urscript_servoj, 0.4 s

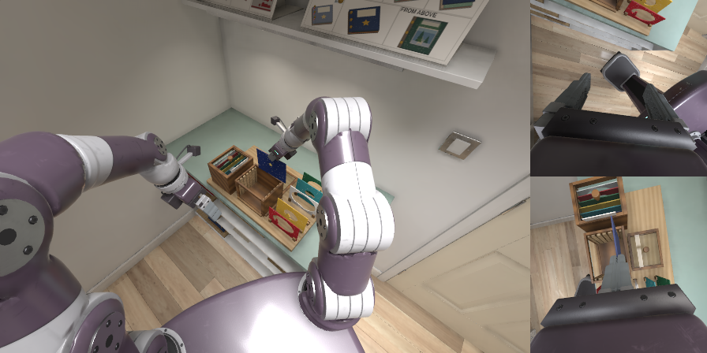R joints 16 22 30 85 47 29 96, 563 -246 1113, 44 25 -86, 50 -87 0, 1. L joints -17 12 -6 123 20 50 131, 356 36 1211, -3 -26 -96, -80 -58 19, 94. Torso joints 839. Base. Camera 15 -26 1710, 60 -21 -77, -33 -95 0
servoj([0.2712, 0.3922, 0.5156, 1.4763, 0.8247, 0.5113, 1.6673]) # right
rq_move(252) # right
servoj([-0.3004, 0.2054, -0.0980, 2.1497, 0.3519, 0.8658, 2.2899]) # left
rq_move(0) # left
set_torso([0.839])
set_base([0.000, 0.000, 0.0000])

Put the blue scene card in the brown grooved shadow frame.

servoj([0.2223, 0.4968, 0.4784, 1.3936, 0.7962, 0.4891, 1.7340]) # right
rq_move(255) # right
servoj([-0.3003, 0.2038, -0.0981, 2.1512, 0.3530, 0.8669, 2.2890]) # left
set_base([0.000, 0.000, 0.0006])
